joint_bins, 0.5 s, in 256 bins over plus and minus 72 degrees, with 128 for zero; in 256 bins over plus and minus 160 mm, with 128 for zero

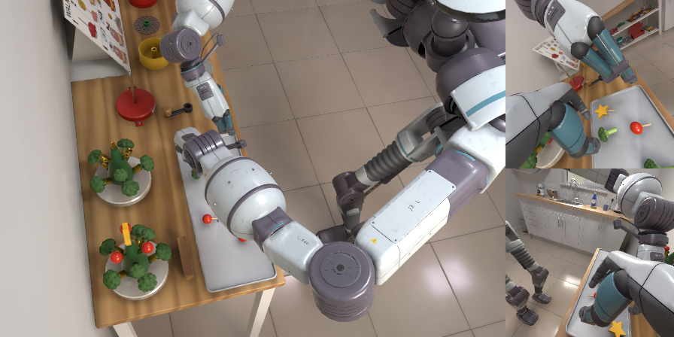R joints 115 55 -108 107 129 -61 -49, 546 -156 143, -36 -2 -93, -4 100 0, 28, tips 21 24 153, 22 92 155, 9 54 92. L joints 107 32 -101 102 82 -40 -3, 663 -82 82, 0 0 -100, -27 96 0, 28, tips 21 -25 153, 22 -92 155, 9 -55 92. Torso joints 469. Base. Camera 788 673 1279, -20 -49 -85, -96 26 8

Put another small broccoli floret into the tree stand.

128 128 128 128 128 128 128 60 128 128 128 128 128 128 128 128 128 127 128 128 127 131 128 124 60 128 128 128 128 128 128 128 128 128 128 128 128 128
